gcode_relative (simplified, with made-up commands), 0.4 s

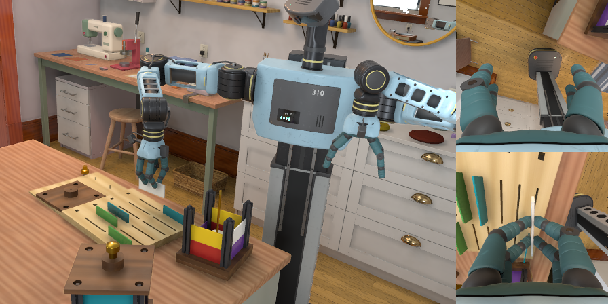R 334 -386 102, 1 0 -100, -96 26 -1, 0, tips 19 -6 131, 19 8 131, -19 7 131, -19 -6 131. L 370 168 278, 0 0 -100, 0 -100 0, 112, tips 19 66 131, 19 -66 131, -19 -66 131, -19 66 131. Base. Camera 1513 147 712, -90 -24 -36, -28 96 8

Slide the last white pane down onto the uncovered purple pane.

T1 G91 G1 X20.3 Y29.1 Z31.8 A0.0 B-0.1 C16.6 S0.0
